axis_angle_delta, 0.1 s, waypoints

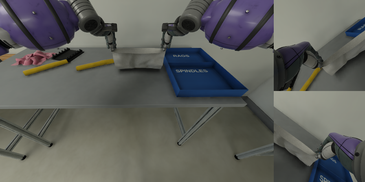R 704 -140 1035, 29 3 -96, 95 10 29, 0, tips 15 38 126, 22 51 126, 4 49 126, -12 47 122. L 703 122 1034, 29 -3 -96, -95 10 -29, 0, tips 15 -39 125, 22 -52 126, 4 -50 126, -12 -47 122. Base. Head 0 46. Camera 187 0 1239, 70 0 -72, 0 -100 0

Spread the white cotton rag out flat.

right position: -1.8 0.0 -1.7; rotation: 0.03 1.00 0.03 0.5; thumb: 0.1 1.3 -0.5; index: -0.1 -0.7 -0.3; middle: 0.0 -0.4 -0.2; ring: 0.0 0.1 0.0
left position: -1.8 0.0 -1.7; rotation: 0.37 0.92 0.13 0.6; thumb: 0.1 -1.3 -0.4; index: -0.1 0.8 -0.3; middle: 0.0 0.2 -0.1; ring: 0.0 -0.1 0.0
base: 0.0 0.1 0.0
head: 0.0 -0.1
